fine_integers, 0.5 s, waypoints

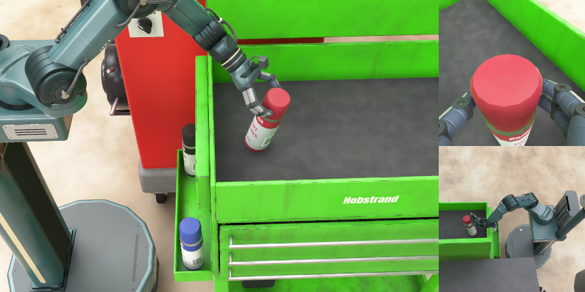R 634 -8 1024, 65 -38 -65, -55 -83 -6, 59, tips 0 -41 122, 10 33 123, -10 32 124. Camera 487 -829 1856, 1 64 -77, 100 -3 -1
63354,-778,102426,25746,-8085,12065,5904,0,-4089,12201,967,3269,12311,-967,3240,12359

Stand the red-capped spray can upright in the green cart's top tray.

58251,4056,104250,25252,-7396,12136,4409,0,-2957,12216,967,2203,12204,-967,2251,12209
